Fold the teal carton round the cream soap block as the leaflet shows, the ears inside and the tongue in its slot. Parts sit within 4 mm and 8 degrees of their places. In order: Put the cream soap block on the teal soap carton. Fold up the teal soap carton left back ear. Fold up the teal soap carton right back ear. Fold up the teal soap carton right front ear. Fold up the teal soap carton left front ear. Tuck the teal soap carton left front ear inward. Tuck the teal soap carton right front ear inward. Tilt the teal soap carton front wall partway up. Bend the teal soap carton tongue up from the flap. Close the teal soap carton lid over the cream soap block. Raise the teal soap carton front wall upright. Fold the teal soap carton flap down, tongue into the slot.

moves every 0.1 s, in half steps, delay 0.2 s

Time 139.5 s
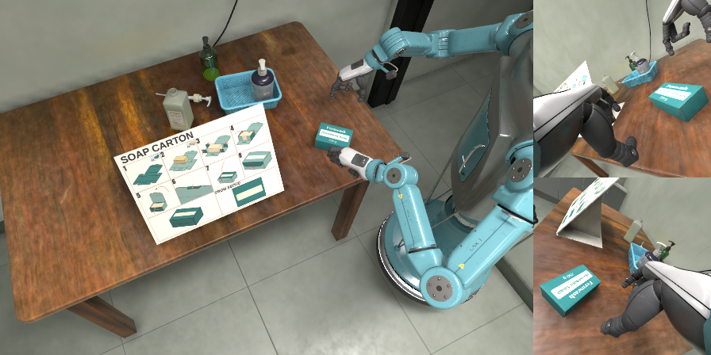C559 R560740475498598483401500514051t515502625i515592625m506544574e640723518 L551748414477591534581537455037t515489612i515418613m506456574e599725316

hold
hold
hold
hold
hold
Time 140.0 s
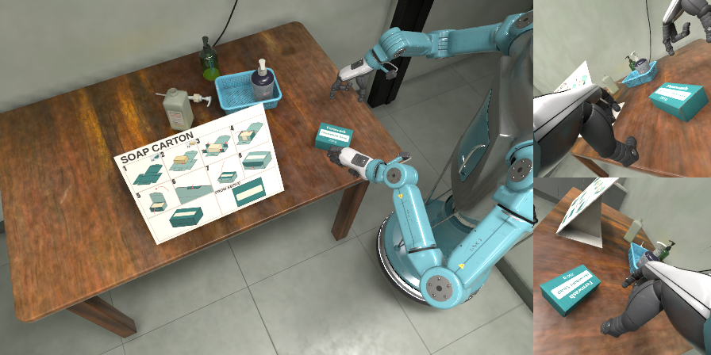C559 R560740475498598483401500514051t515501625i515592625m506544574e640723518 L551748414477591534581537455037t515489612i515418613m506456574e599725316

hold
hold
hold
hold
hold
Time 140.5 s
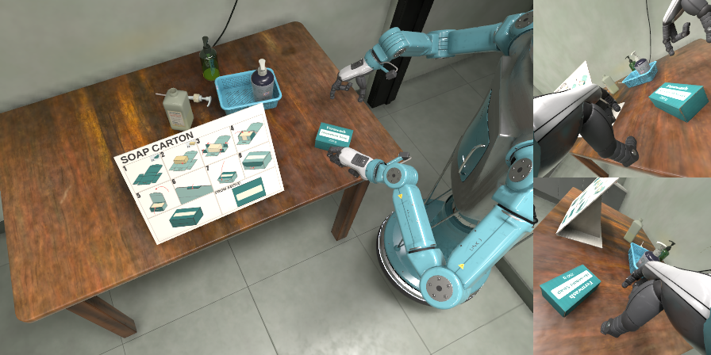C559 R560740475498598483401500514051t515501625i515592625m506544574e640723518 L551748414477591534581537455037t515489612i515418613m506456574e599725316

done
